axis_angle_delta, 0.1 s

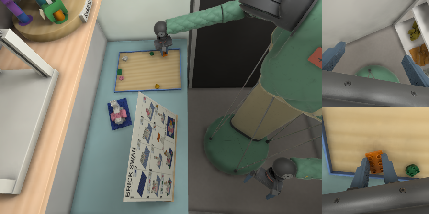R -18 -744 49, 0 0 -100, 84 -54 0, 24. L 360 144 -11, 50 0 -86, 0 -100 0, 110. Base. Camera 594 -147 1049, -26 -33 -91, -62 77 -11

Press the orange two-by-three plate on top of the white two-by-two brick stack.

right position: 5.0 0.0 1.5; rotation: 0.23 -0.21 -0.95 0.2; gripper: 0.0
left position: 0.0 0.0 0.0; rotation: 0.63 0.77 0.01 0.1
